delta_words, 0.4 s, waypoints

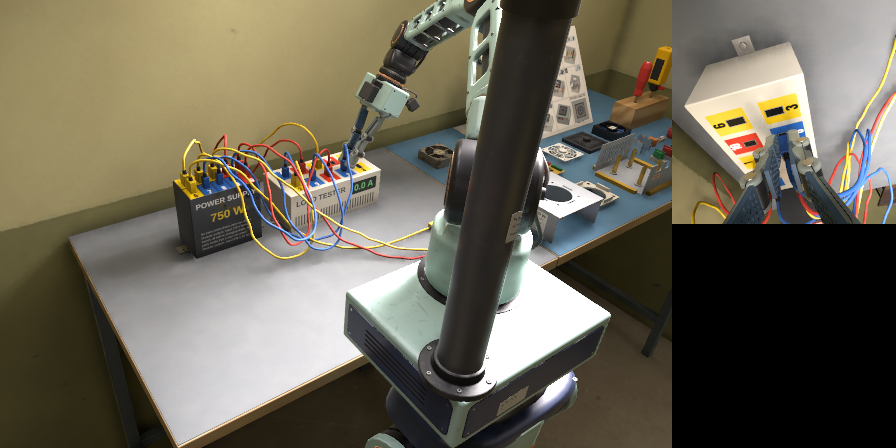R 54 597 1167, -43 86 -27, 56 2 -83, 11. Base. Camera 717, 2 55 83, 100 -4 0

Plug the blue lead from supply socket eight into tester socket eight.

R down 14 tipright 1 close 11 B500500500
